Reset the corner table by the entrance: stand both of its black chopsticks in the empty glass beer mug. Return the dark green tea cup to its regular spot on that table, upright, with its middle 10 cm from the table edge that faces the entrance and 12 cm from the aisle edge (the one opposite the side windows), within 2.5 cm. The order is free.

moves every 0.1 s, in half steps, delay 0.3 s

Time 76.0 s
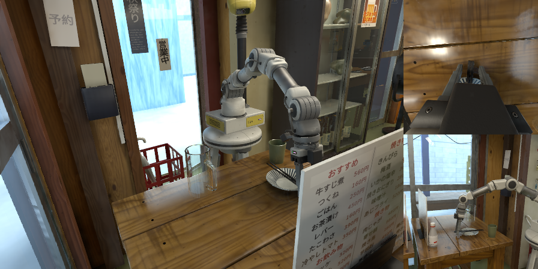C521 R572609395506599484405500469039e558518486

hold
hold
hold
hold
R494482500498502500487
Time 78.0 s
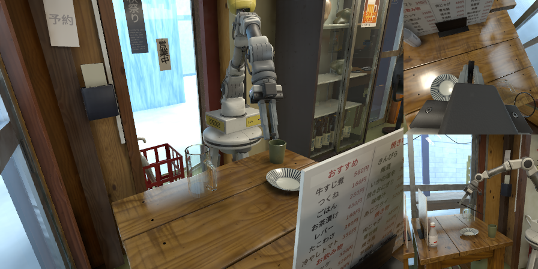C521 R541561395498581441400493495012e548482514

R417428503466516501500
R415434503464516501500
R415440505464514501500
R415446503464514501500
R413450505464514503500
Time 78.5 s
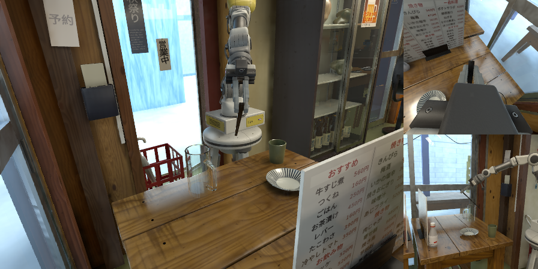C521 R521541396487560421401494511012e543475526

R415454505464512503500
R421462506466510503500
R427472506470510503500
R444480503476508504500
R458486503482506504500
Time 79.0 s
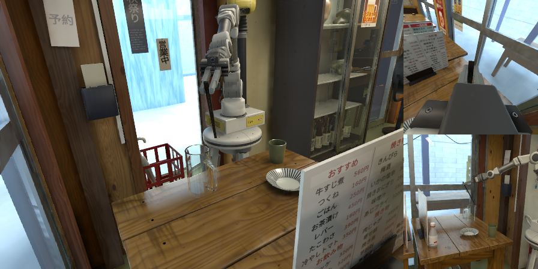C521 R500527397476533409403497525012e532473532

R478492502
hold
hold
hold
hold
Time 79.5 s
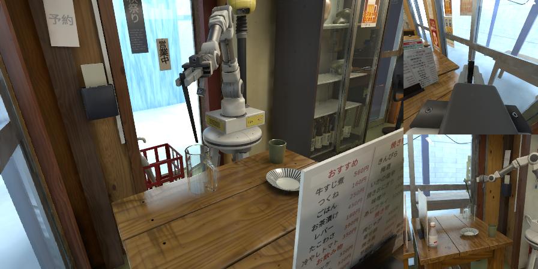C521 R487522398470514406405500530012e527474531

hold
hold
hold
hold
hold
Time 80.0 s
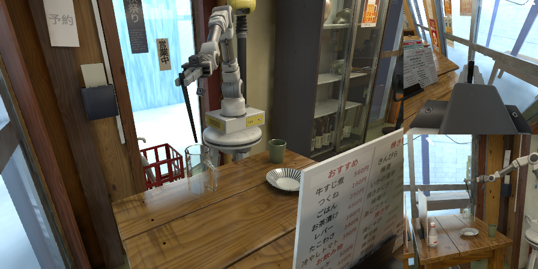C521 R487522398470514406405500531012e527474531

hold
hold
hold
hold
hold
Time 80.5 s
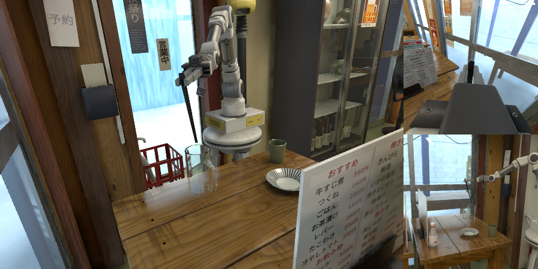C521 R487522398470514406405500530012e527474531

R500516502
R500534504
R501558506
R501568508
R503580510
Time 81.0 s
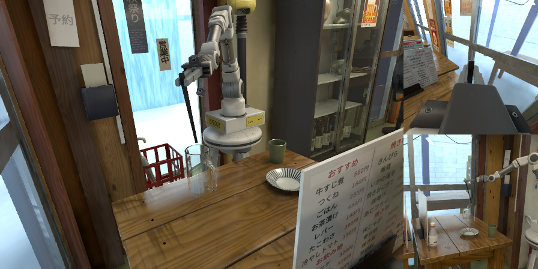C521 R487523399470514406405500530012e527474531

R503584510e479520466
R505586510e477524464
R503586510
R503580510
R501570508
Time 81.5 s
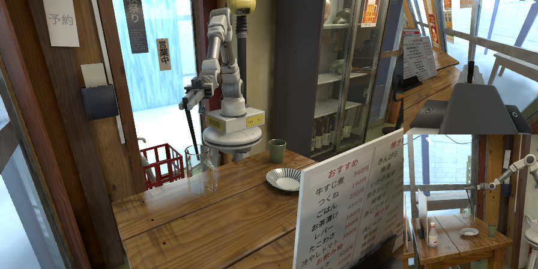C521 R487540401470514406405500530012e524477525

R501554508
R501538506
R502518504
hold
hold
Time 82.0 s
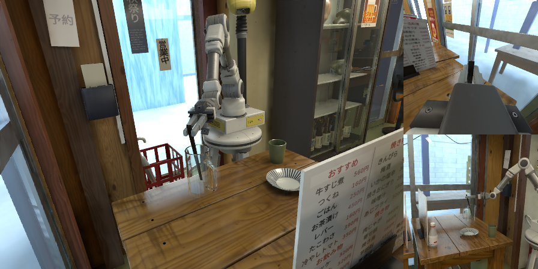C521 R488559403470514406405500530012e519484516

hold
R500498500500500500522
hold
R500500500
hold
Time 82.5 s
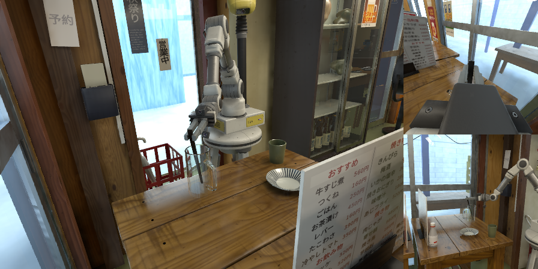C521 R488561403470514406405500530012e519485515

hold
hold
R505498514
R509494533500500500507
R516486553
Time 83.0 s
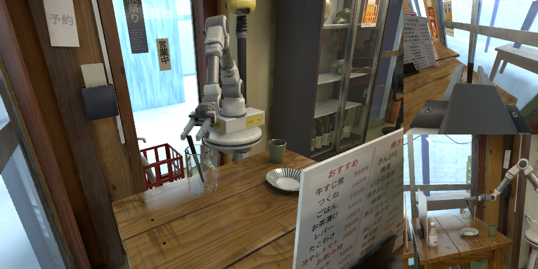C521 R488561403470514406405500530034e519485515

R519478564500500500516
R521458564
R517440556500500500517
R513424537
R506420521500500500510
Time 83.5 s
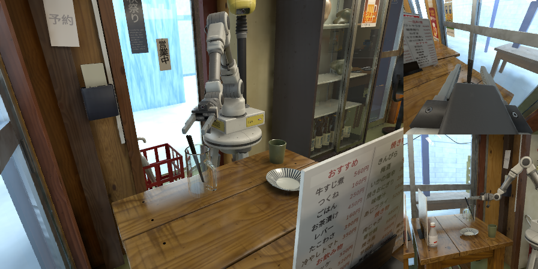C521 R491558413470514406405500530055e521480521

R501434506
R500452500
R500474498
R500490500
hold
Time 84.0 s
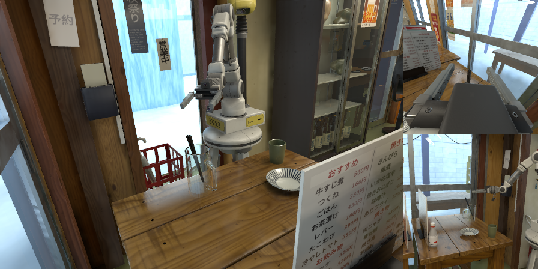C521 R494542421470514406405500530080e529471538

hold
hold
hold
hold
hold
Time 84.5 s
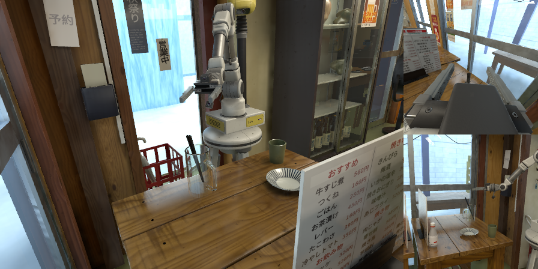C521 R494538421470514406405500530080e530470540

hold
hold
hold
hold
hold
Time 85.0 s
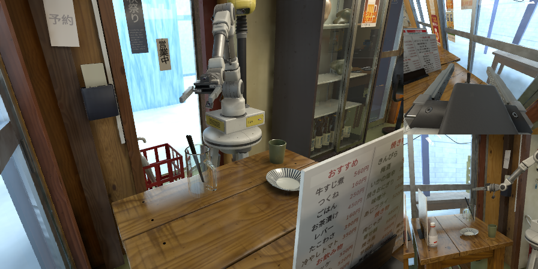C521 R494538421470514406405500530080e530470540

hold
hold
hold
hold
hold
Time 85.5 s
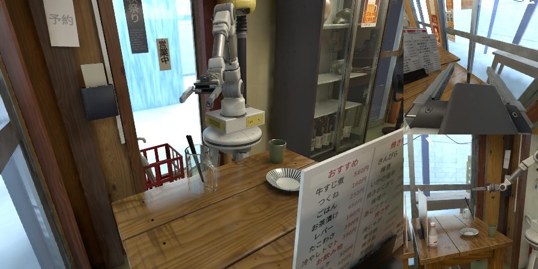C521 R494538421470514406405500530080e530470540

hold
hold
hold
hold
hold
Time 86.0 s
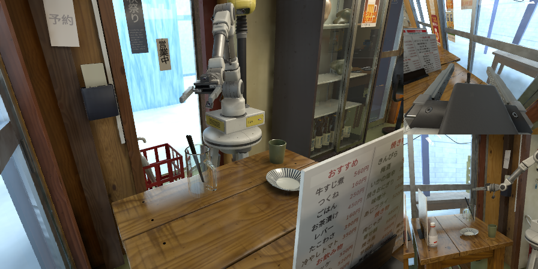C521 R494538421470514406405500530080e530470540

done
